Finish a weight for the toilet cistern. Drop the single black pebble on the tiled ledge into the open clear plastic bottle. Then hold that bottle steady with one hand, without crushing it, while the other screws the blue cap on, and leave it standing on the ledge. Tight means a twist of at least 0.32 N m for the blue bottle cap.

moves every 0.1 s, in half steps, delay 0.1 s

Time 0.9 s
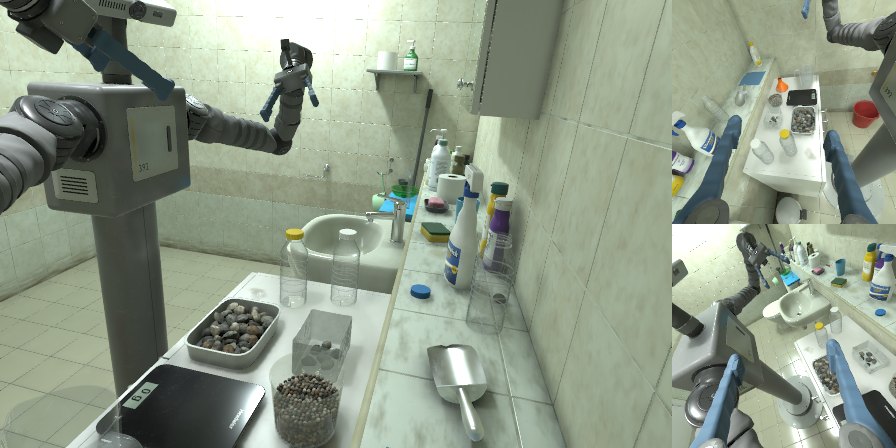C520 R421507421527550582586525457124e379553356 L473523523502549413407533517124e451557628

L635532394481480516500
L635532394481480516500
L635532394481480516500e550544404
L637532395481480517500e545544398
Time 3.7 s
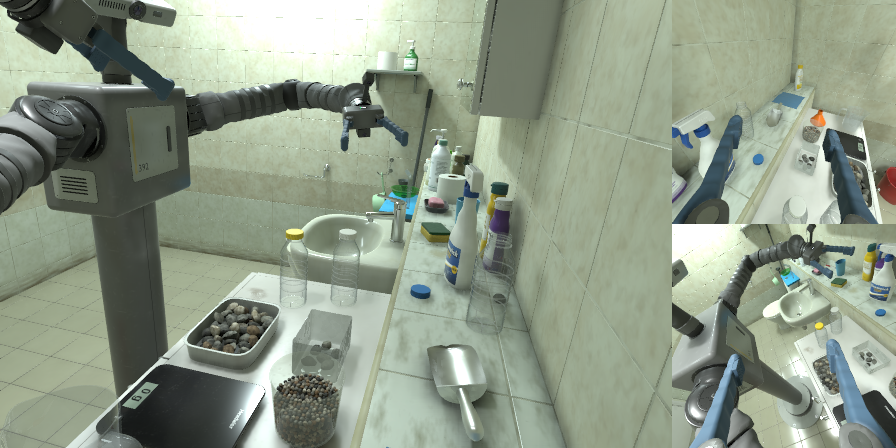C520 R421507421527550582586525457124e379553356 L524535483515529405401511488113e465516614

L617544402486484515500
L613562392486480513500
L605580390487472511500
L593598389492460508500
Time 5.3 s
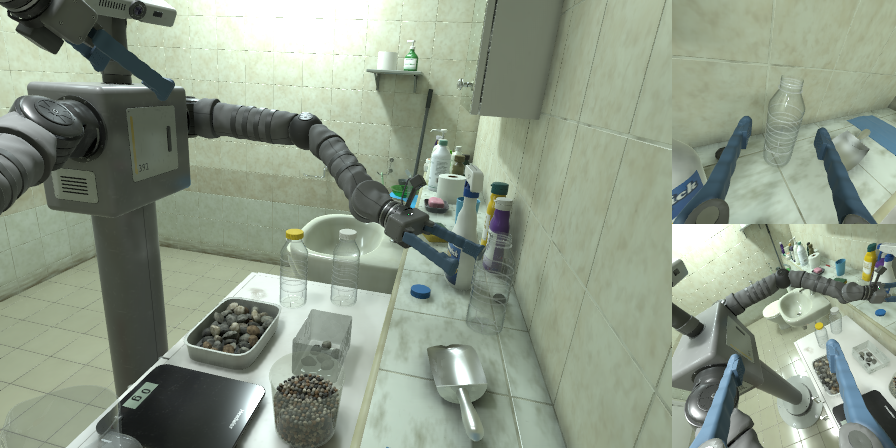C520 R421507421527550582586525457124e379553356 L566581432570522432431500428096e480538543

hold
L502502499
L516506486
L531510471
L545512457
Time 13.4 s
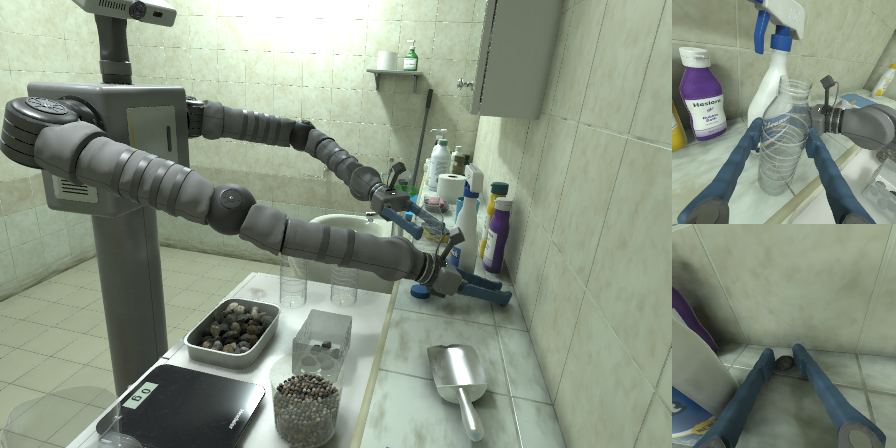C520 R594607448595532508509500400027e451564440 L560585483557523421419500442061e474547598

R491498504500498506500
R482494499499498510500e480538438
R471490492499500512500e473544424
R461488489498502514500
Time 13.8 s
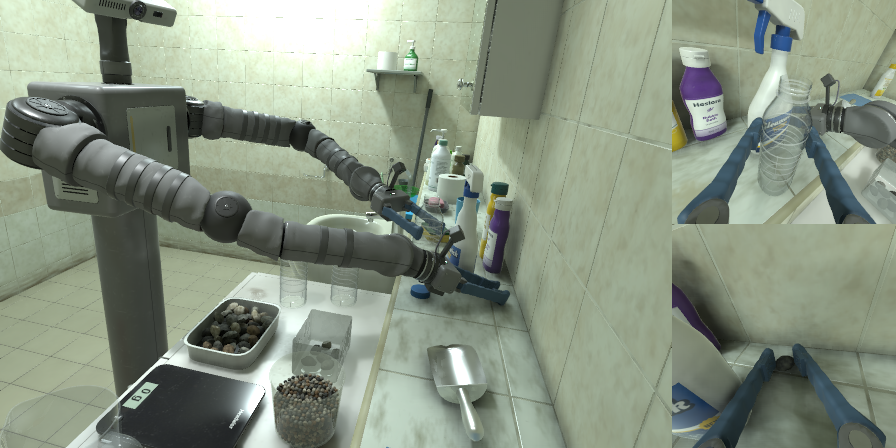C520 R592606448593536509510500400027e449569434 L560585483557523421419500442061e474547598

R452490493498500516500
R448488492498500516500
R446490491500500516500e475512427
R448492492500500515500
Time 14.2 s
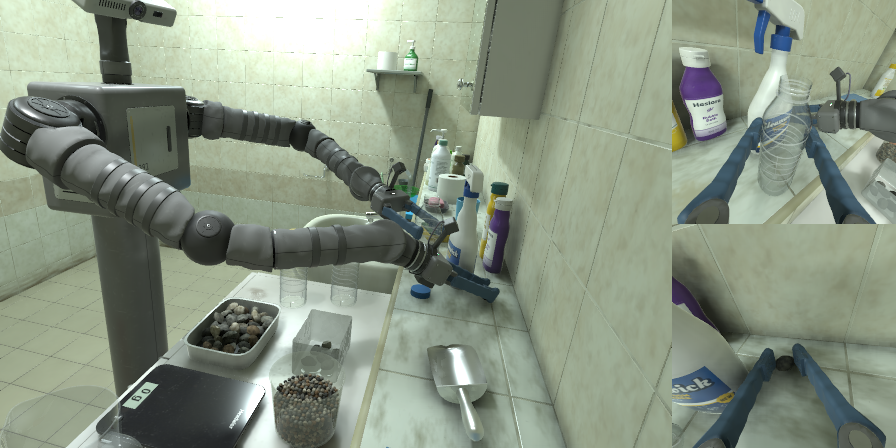C520 R584604447590544508509500400027e444574422 L560585483557523421419500442061e474547598

R454494493498500514500
R470498496
R484498498
hold
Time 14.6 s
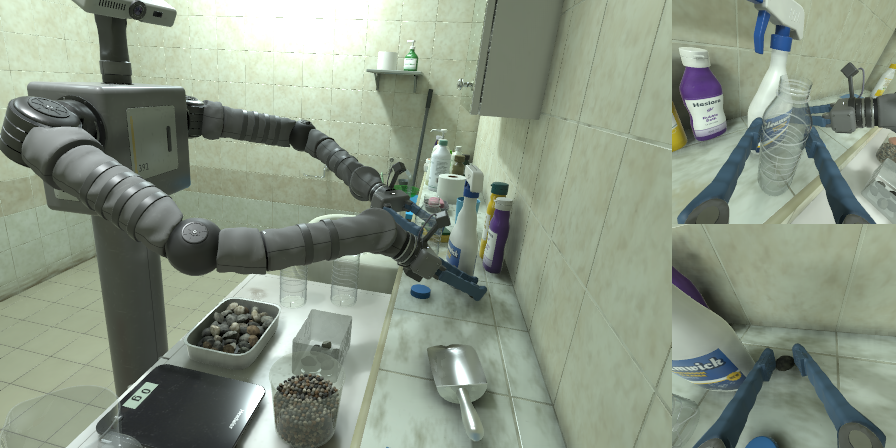C520 R578604446587549508509500400027e442574415 L560585483557523421419500442061e474547598

hold
R500500500
hold
R498496501
R487480501502498501500
R471460500e490484456
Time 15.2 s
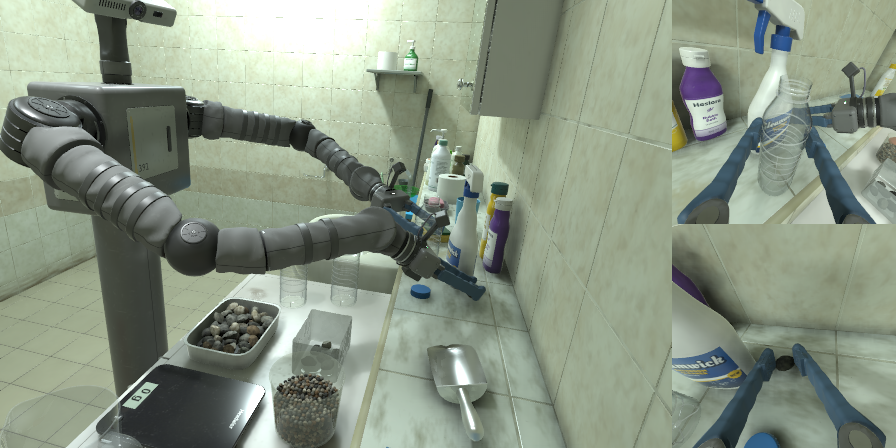C520 R578604446587549508509500400027e442574415 L560585483557523421419500442061e474547598

R452434499499496502500
R437414501499494504500
R428400505499494504500
R425394510499494504500
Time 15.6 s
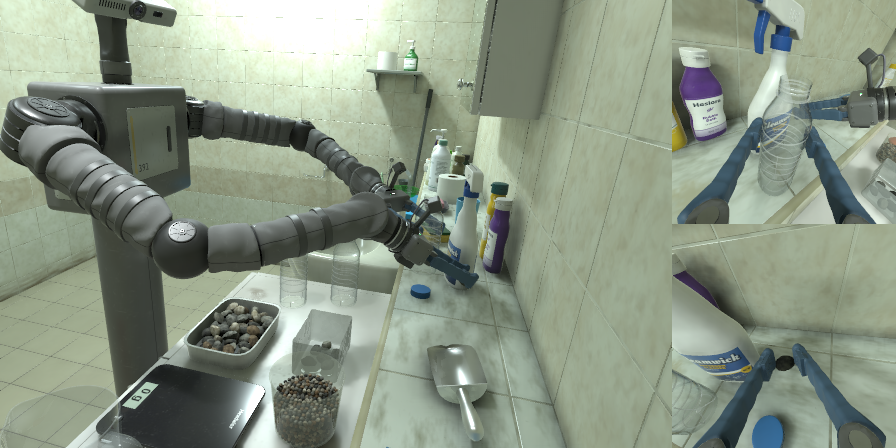C520 R570593446586550509511500401027e439570403 L560585483557523421419500442061e474547598

R425392516499494504500
R428390526501494504500
R434390538501494504500e499428458
R437394549501494504500e507418469
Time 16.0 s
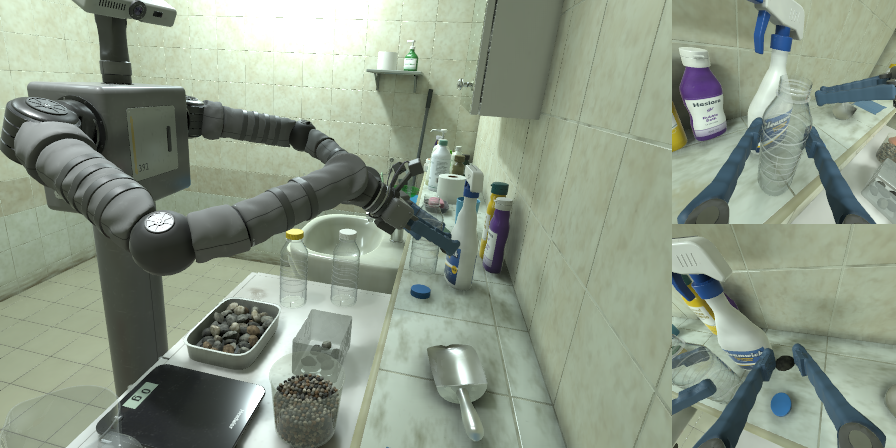C520 R559576449585551512514500401027e437562394 L560585483557523421419500442061e474547598

R440404566499492504500e513414483
R442418581499492504500e519412497
R448436598499492504500e525420513
R453454603499494504500e529420523
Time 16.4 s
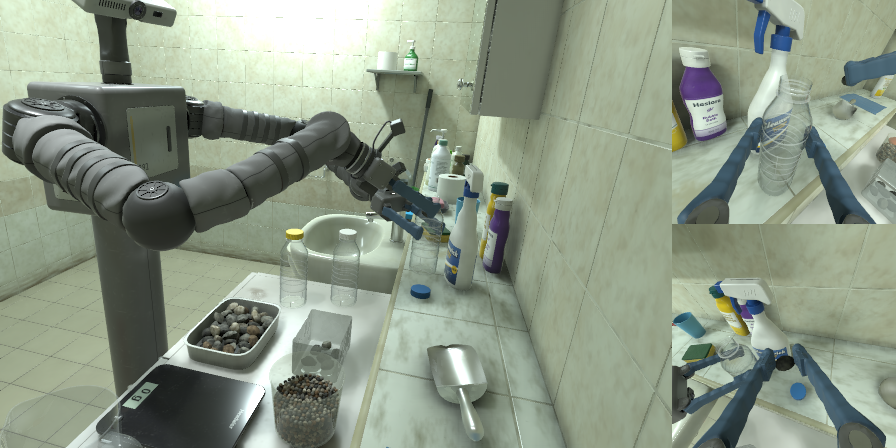C520 R550562458584552514517500401027e438551392 L560585483557523421419500442061e474547598

R464472594501494504500e527436528
R473484574e520448524
R483492545
R492496523499498502500
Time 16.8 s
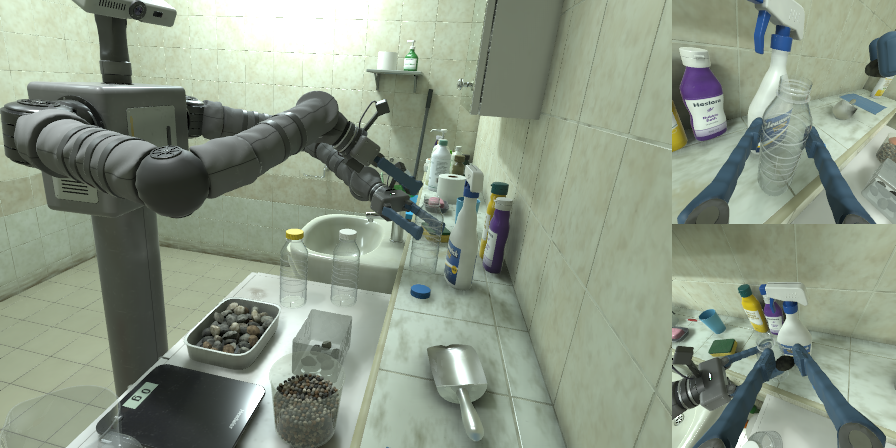C520 R544556473583554517520500402027e443540396 L560585483557523421419500442061e474547598

hold
hold
hold
R503500503
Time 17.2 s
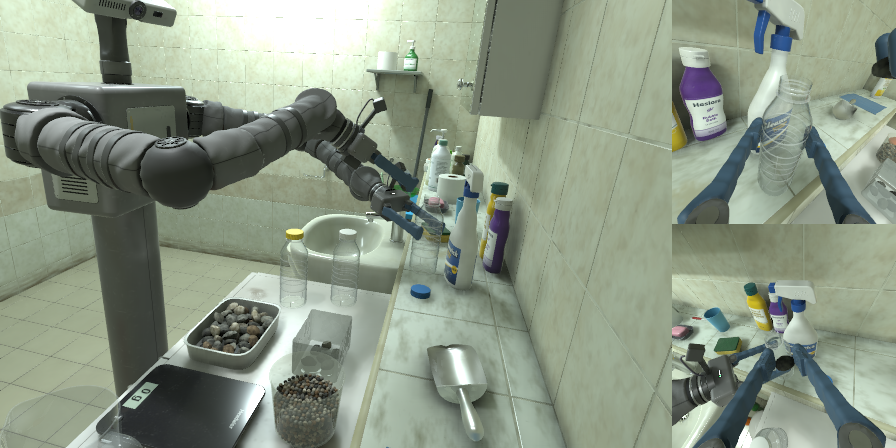C520 R543555476582555517520500402027e443538397 L560585483557523421419500442061e474547598

R517500513
R537502525e520488533
R558502537e529478552
R571504545e534480565
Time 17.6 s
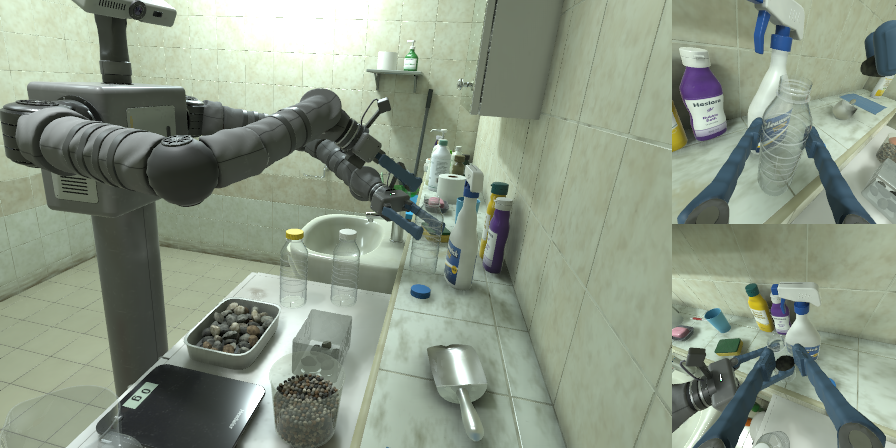C520 R548556479582555517521500402027e446537401 L560585483557523421419500442061e474547598

R571506545e533488569
R562510540e527488561
R544516529e519490545
R528520518499500498537e511494526
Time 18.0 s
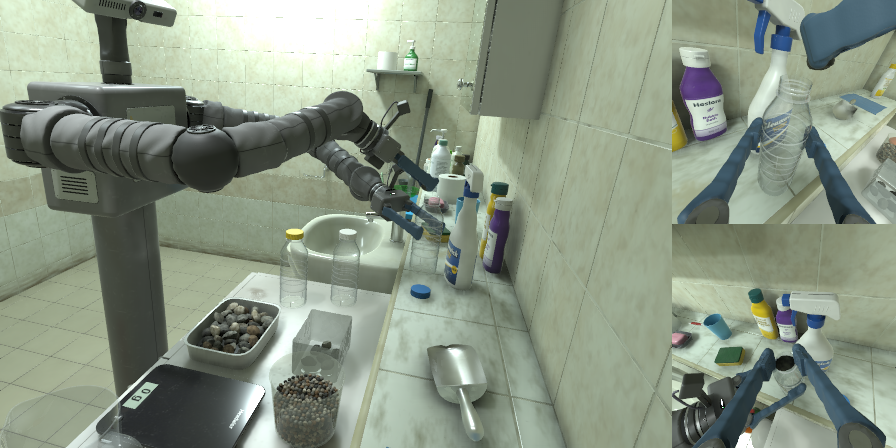C520 R558557485582555517520500402027e451534411 L560585483557523421419500442061e474547598

R514518510e505498512
hold
hold
hold
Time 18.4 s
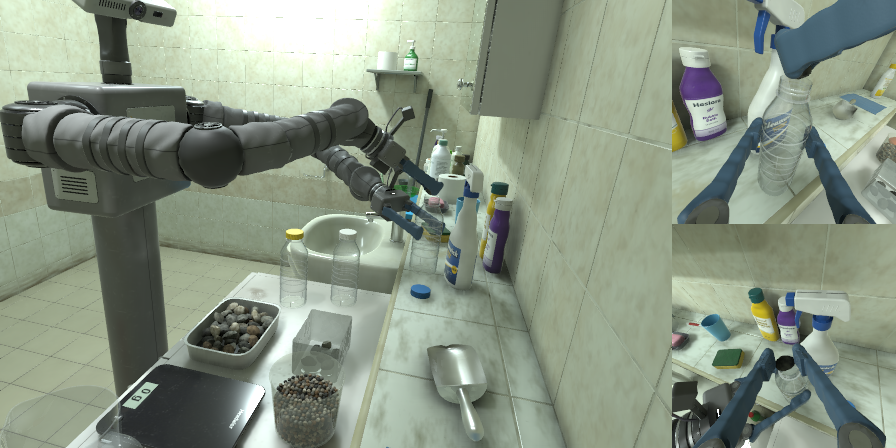C520 R560559486582554517521500402032e451534413 L560585483557523421419500442061e474547598

hold
hold
hold
hold
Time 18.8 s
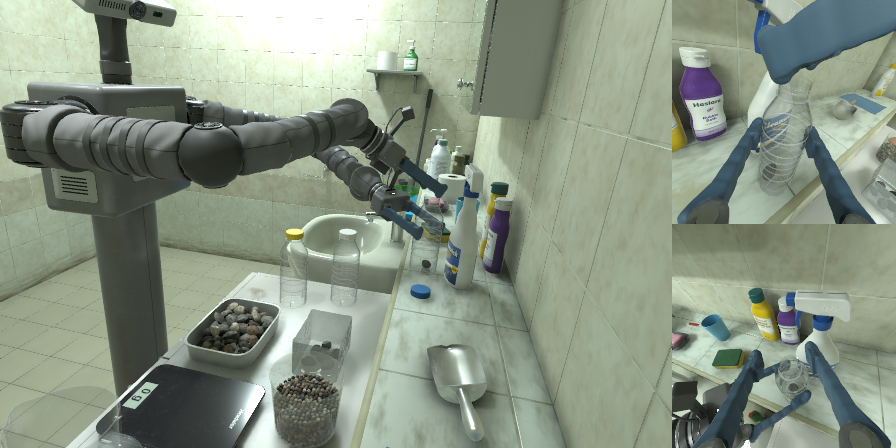C520 R560559486582554517521500402064e451534413 L560585483557523421419500442061e474547598

hold
R493498479501502504500
R487496459500506506500
R477490427499510512500
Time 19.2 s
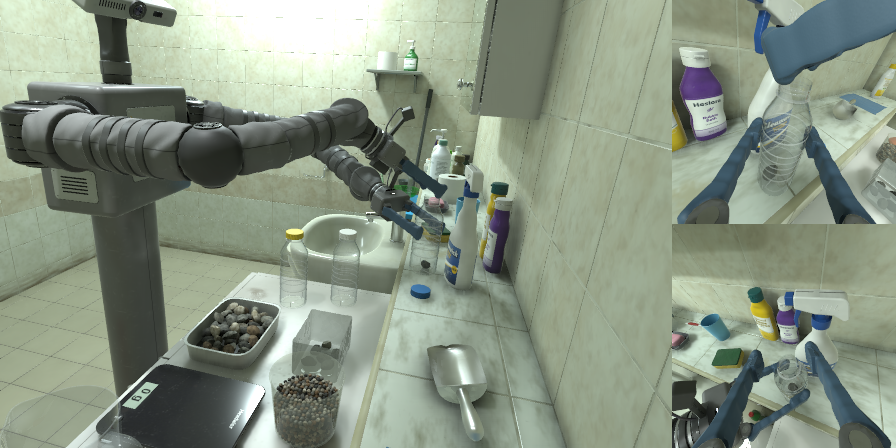C520 R559559484582555516519500402064e451533411 L560585483557523421419500442061e474547598

R469492404498512516500
R461506385498516520500
R459524381498518522500
R463556394497516518500
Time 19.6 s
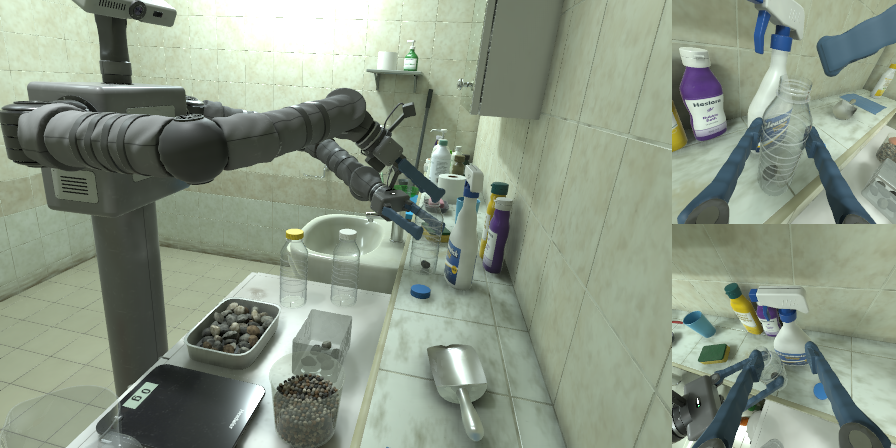C520 R554559470578562510513501401064e447531404 L560585483557523421419500442061e474547598

R470584413498510514500
R478612438499506510500
R485622458500504506500
R490628475499504504500
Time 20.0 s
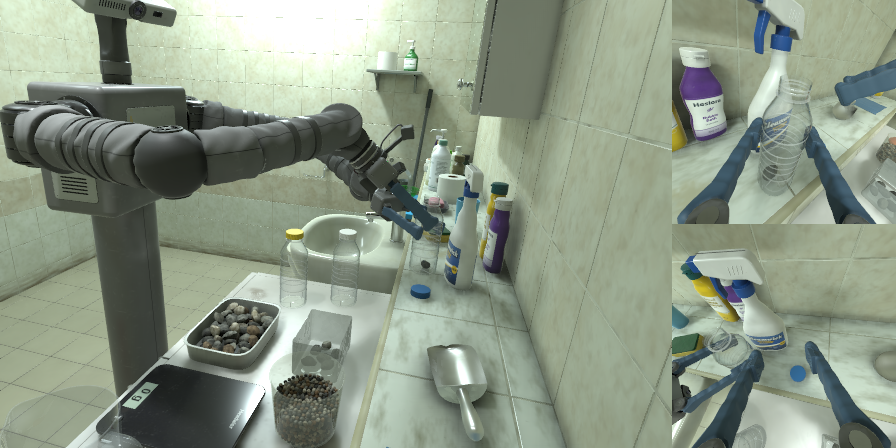C520 R549575456573568506507501400064e442537394 L560585483557523421419500442061e474547598

R493622481499504504500
R494604486
R495580488
R498548493
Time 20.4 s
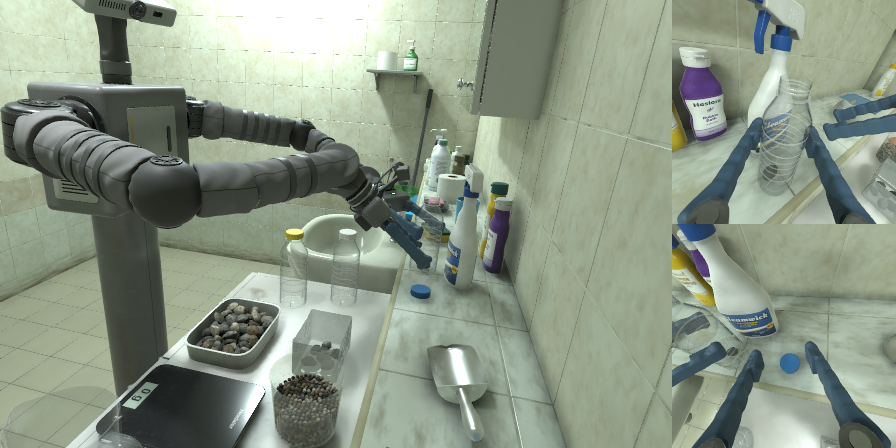C520 R548591453572569504505500400064e440544393 L560585483557523421419500442061e474547598

R499524498
hold
hold
hold
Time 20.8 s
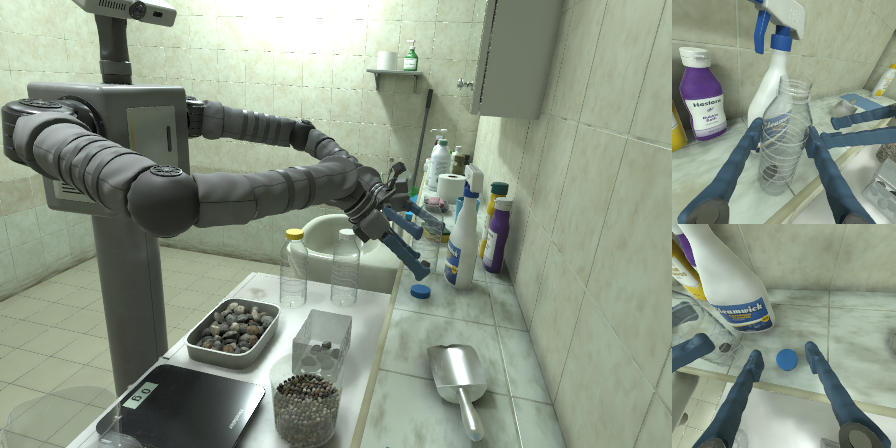C520 R548595453572569504505500400064e440548393 L560585483557523421419500442061e474547598

R510518501
R518536501
R525550501
R525554501
R520550502498500499500
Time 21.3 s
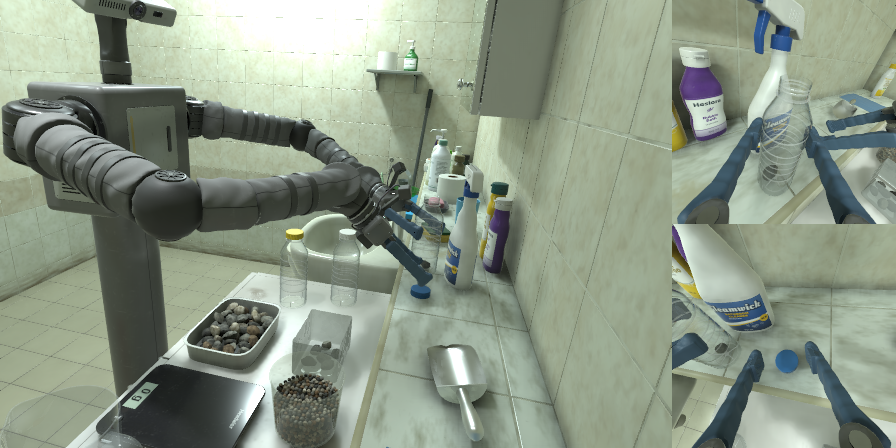C520 R550600453572569504505500400064e441550395 L560585483557523421419500442061e474547598

R514542502
R508528500
hold
hold
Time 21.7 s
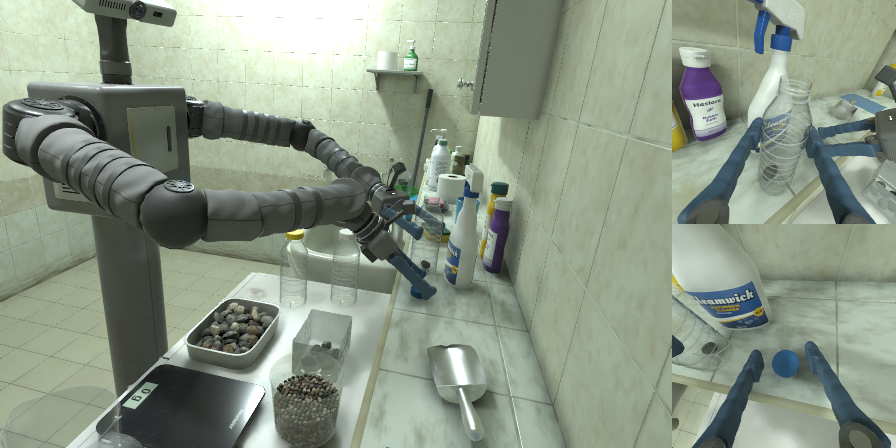C520 R553607453572569503505500400064e441554398 L560585483557523421419500442061e474547598

R500502500500500500468
hold
hold
hold
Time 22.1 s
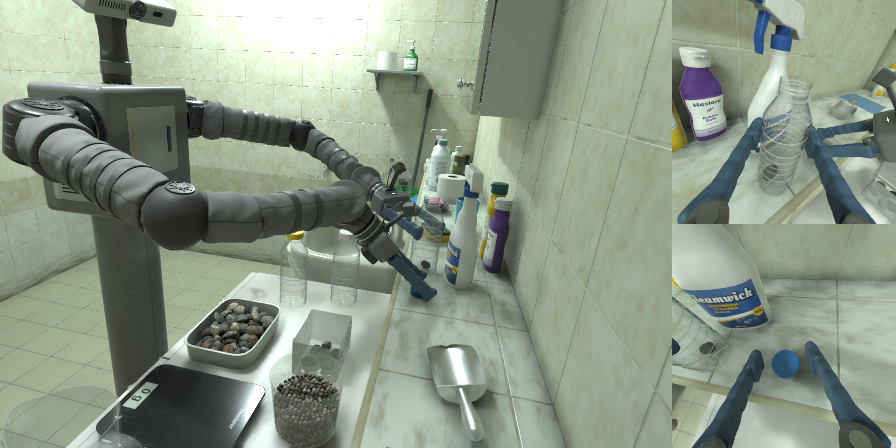C520 R553607453572569503505500400061e441555398 L560585483557523421419500442061e474547598

hold
hold
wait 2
R496478501500498500500
R494452500500494500500e498466485
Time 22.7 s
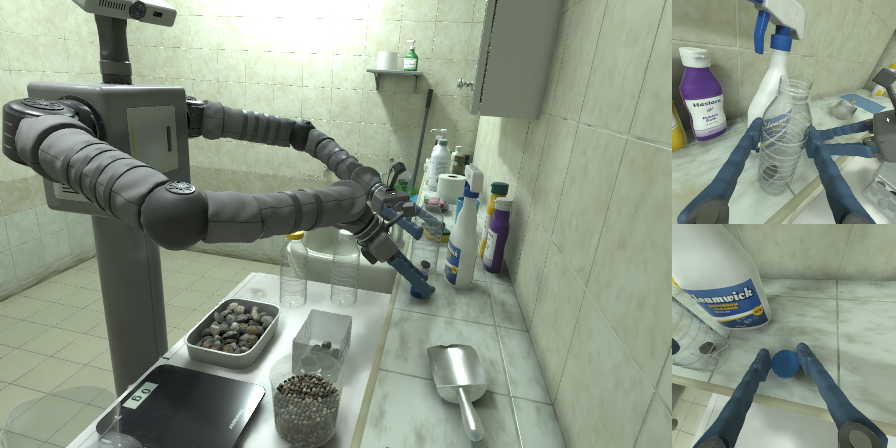C520 R553607453572569503505500400041e441555398 L560585483557523421419500442061e474547598

R490416499500490500500
R488392499499484502500
R488378499499476502500
R491374502501466502500 L499498498
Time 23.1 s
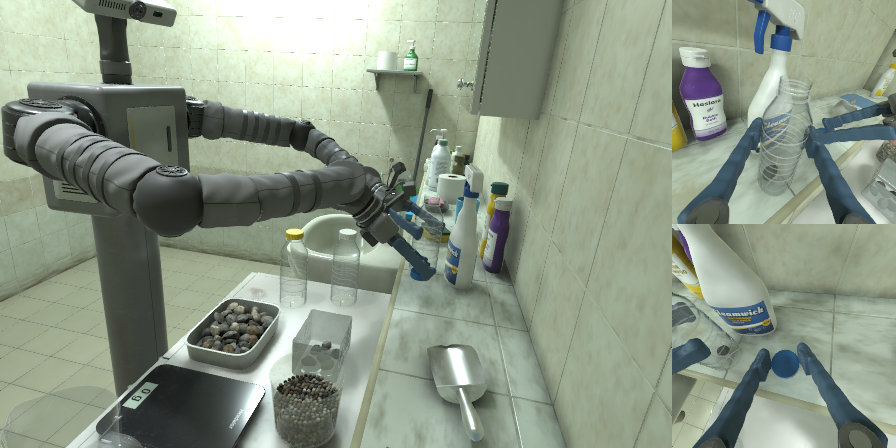C520 R551592453572569509513499401041e440546394 L560585483557523421419500442061e474547598

R498374499502458501500 L496492484500504500500
R502378501502452501500 L491486464500510500500
R505382497500450500500 L484486439500516500500
R506390500500450500500 L477492419500522500500
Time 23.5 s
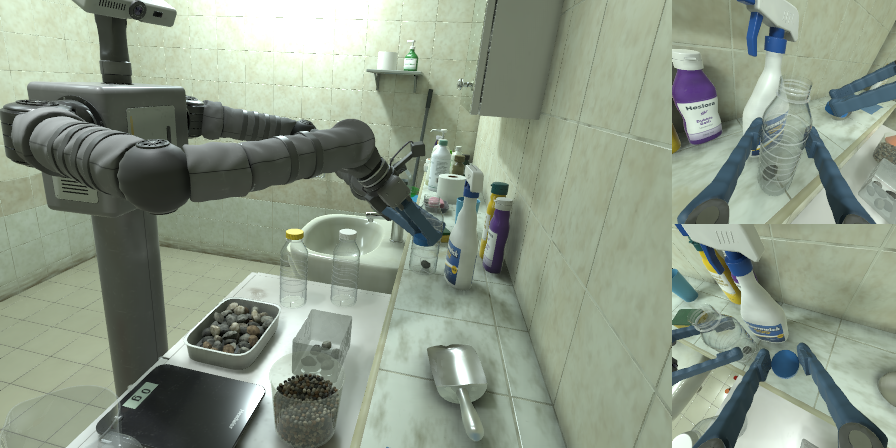C520 R551572453567570526536500407041e439536390 L559583478553523418416500445061e475548596

R505402497501450498500 L474496408498528499500
R503416497502450499500 L472500401499530498500
R501432496502450499500 L472500401499530498500
R499448496501450498500 L470500400498530499500
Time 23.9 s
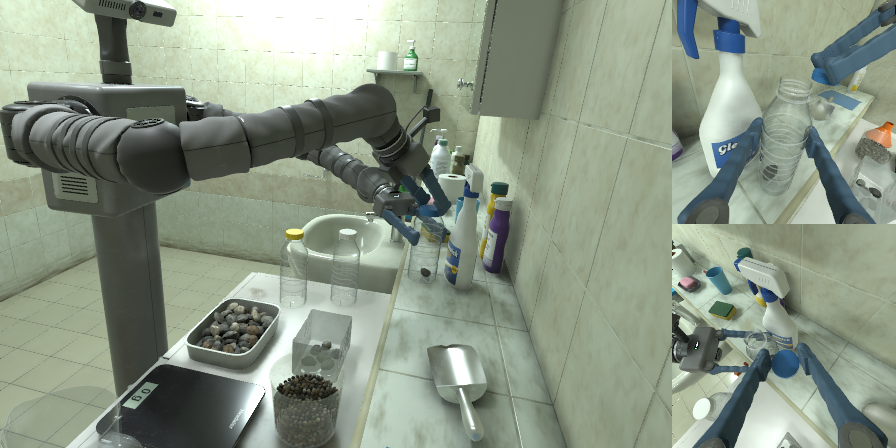C520 R552558452557570543560500420041e440531391 L554583463540522411409500459061e477555585

R496464493501448498500 L472500405500528500500
R494480490501448498500 L474502414500526500500
R494494490500450500500 L479502432500520500500
R494500492500454500500 L485508450
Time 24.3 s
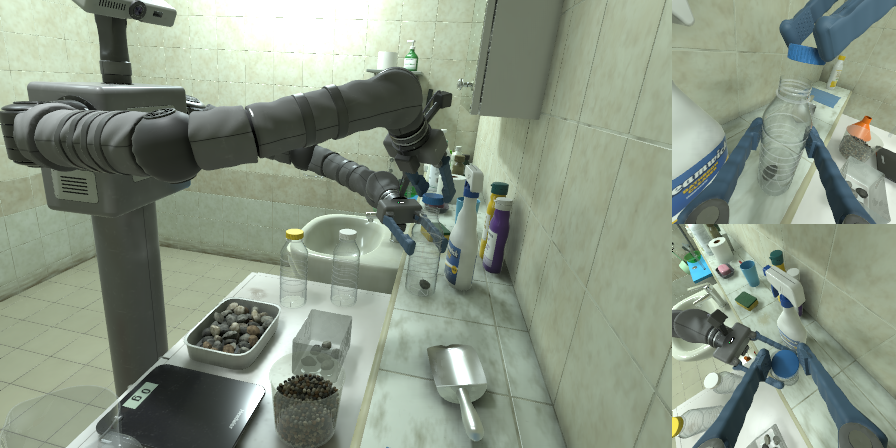C520 R551554450543569558580500440041e443528397 L550583448526522406404500473061e478559572

R495506495500462500500 L491510466500508500500
R495510495501470498500 L494512478
R497520495 L496508486
R497528495 L498504493
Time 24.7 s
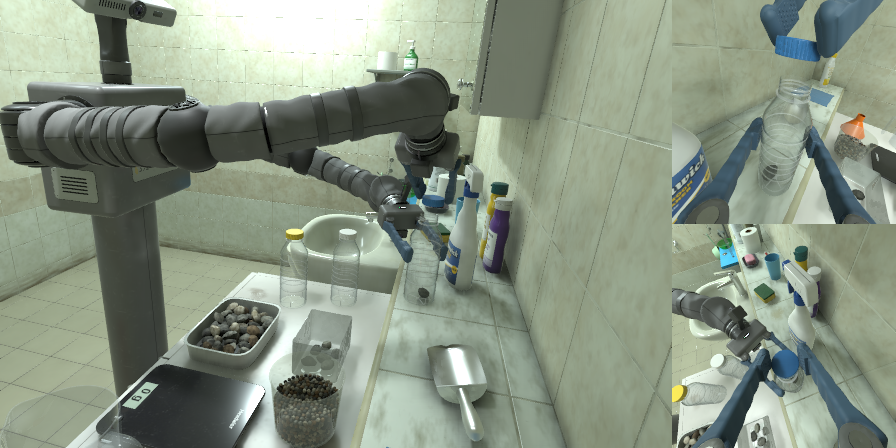C520 R551555449532569565590500455041e448526406 L549585444523522405403500476061e478561568

R499524498
hold
hold
R500502500
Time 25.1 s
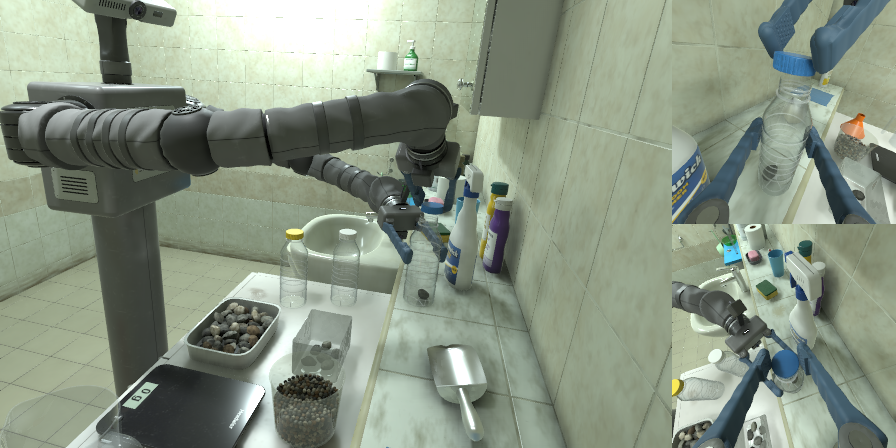C520 R550558449531569565590500457041e448528405 L549585444523523405403500477061e478561567

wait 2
R496508499
R493516496500498500500
R493520496
R494520498
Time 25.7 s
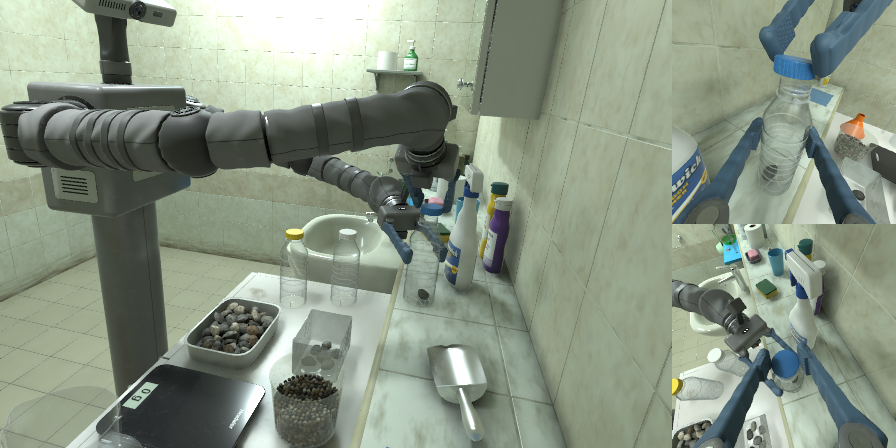C520 R550559449531569565590500457041e447528404 L549585444523522405403500477061e478561567

R496516499
R499512498499502502500
R501508498499514502500
R502504499500528500500
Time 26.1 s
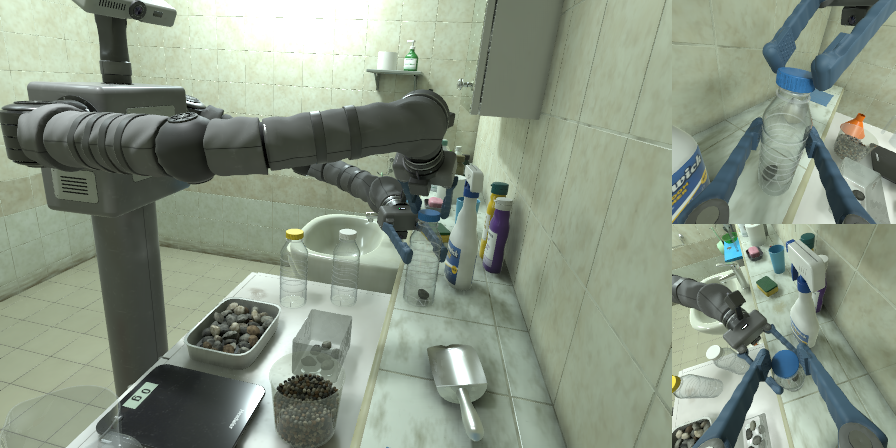C520 R549562449531569565590500457041e446531402 L549585444523523405403500477061e478561567

R505502497500546500500
R505502495500560500500
R506502493500568500500
R504502493500570500500
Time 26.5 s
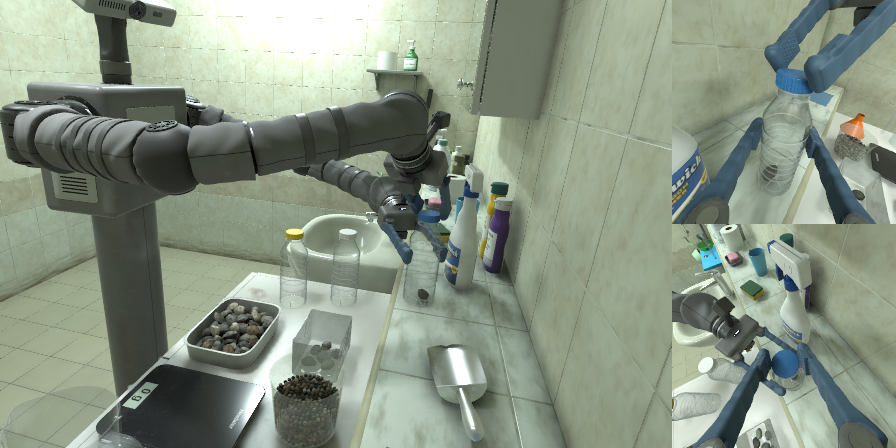C520 R550562448544570557579500439041e441533394 L549585444523522405403500477061e478561567

R504502493500570500500
R504502493500572500500
R504502493500572500500
R502504492501572498500
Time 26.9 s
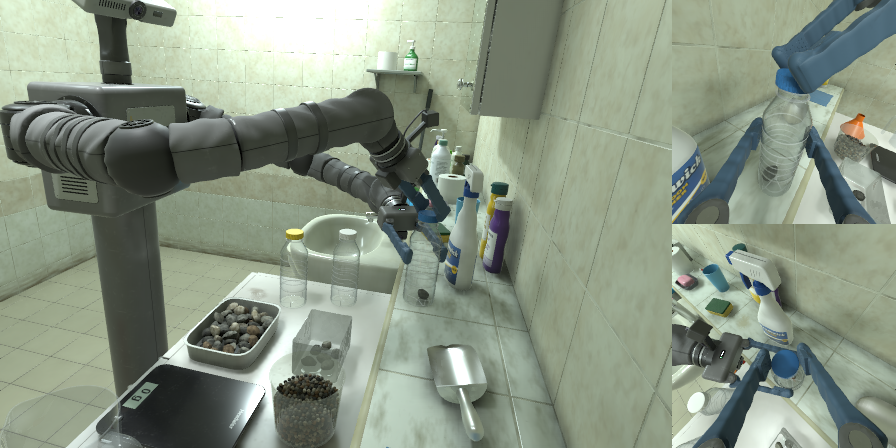C520 R551562447564570533546500411040e436530387 L549585444523522405403501477061e478561567

R502502492501572498500
R502504492501572498500
R502504492500572500500
R503502490500574500500
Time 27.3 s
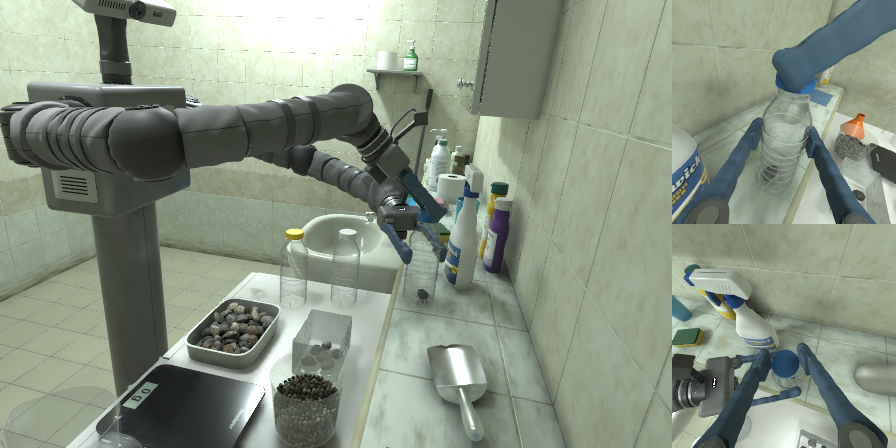C520 R551562446572570505508500400040e440525392 L549585444523522405403501477061e478561567

R501502490500574500500
R498504491500574500500e540456586
R498504491500574500500e539444600
R496504493498572499500e535438612
